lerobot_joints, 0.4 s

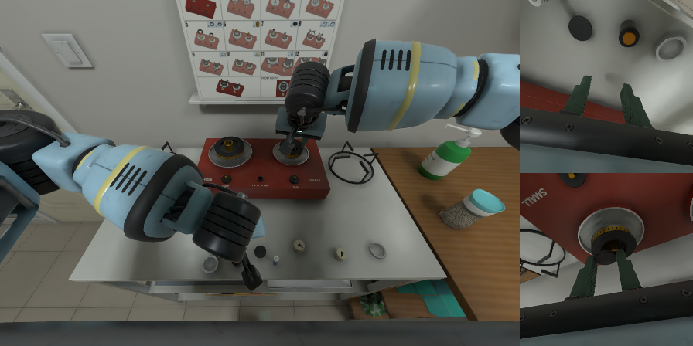R joints 137 23 -106 93 -104 77 -93, 623 -108 148, 42 -11 -90, 25 97 0, 29. L joints 122 19 -102 130 65 -93 125, 388 55 64, 34 6 -94, -20 98 -1, 43. Torso joints 316. Base. Head 0 50. Camera 220 0 483, 64 0 -76, 0 -100 0
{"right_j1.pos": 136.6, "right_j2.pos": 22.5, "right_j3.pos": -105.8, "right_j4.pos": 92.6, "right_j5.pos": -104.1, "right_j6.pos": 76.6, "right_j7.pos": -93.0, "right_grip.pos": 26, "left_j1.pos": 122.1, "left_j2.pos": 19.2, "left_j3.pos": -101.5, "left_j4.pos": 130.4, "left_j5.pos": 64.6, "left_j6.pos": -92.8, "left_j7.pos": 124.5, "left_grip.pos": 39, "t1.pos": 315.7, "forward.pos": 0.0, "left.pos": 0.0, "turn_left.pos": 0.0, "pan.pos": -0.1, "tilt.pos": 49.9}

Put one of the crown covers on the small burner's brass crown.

{"right_j1.pos": 134.7, "right_j2.pos": 21.1, "right_j3.pos": -105.7, "right_j4.pos": 86.9, "right_j5.pos": -104.5, "right_j6.pos": 72.6, "right_j7.pos": -102.2, "right_grip.pos": 21, "left_j1.pos": 118.3, "left_j2.pos": 7.5, "left_j3.pos": -102.3, "left_j4.pos": 126.1, "left_j5.pos": 63.9, "left_j6.pos": -95.9, "left_j7.pos": 134.4, "left_grip.pos": 39, "t1.pos": 316.7, "forward.pos": -0.2, "left.pos": -0.2, "turn_left.pos": 0.0, "pan.pos": -0.1, "tilt.pos": 49.7}
